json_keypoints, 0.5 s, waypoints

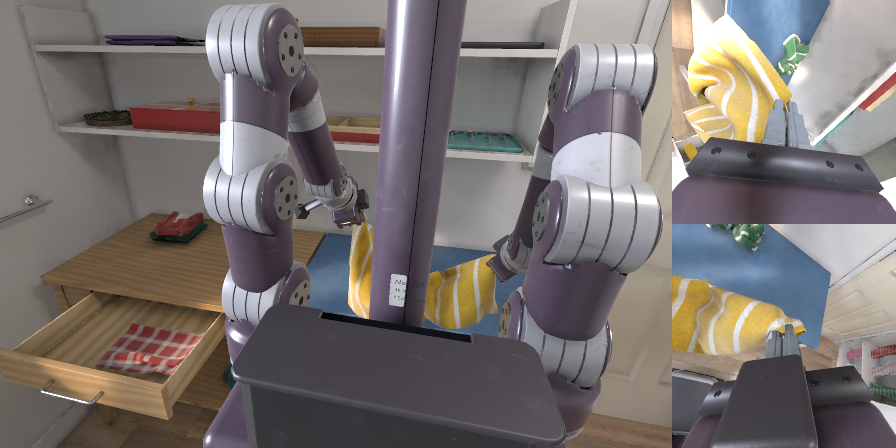R 424 -217 1110, 79 -6 -62, 37 -76 54, 5. L 424 121 1193, 76 -14 -63, 64 23 73, 6. Base. Camera -353 -7 1537, 88 20 -42, 23 -97 1
{"right": {"points": [329.6, -209.9, 1183.9, 419.3, -207.4, 1103.2, 428.5, -226.3, 1116.7]}, "left": {"points": [332.9, 137.7, 1268.3, 433.0, 123.7, 1202.3, 416.0, 117.5, 1183.0]}, "base": [0.0, 0.0, 0.000]}

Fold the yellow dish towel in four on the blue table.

{"right": {"points": [326.7, -201.7, 1113.6, 419.7, -197.1, 1037.0, 427.9, -214.2, 1049.4]}, "left": {"points": [334.3, 141.3, 1343.5, 433.5, 127.5, 1276.0, 415.9, 124.7, 1256.0]}}
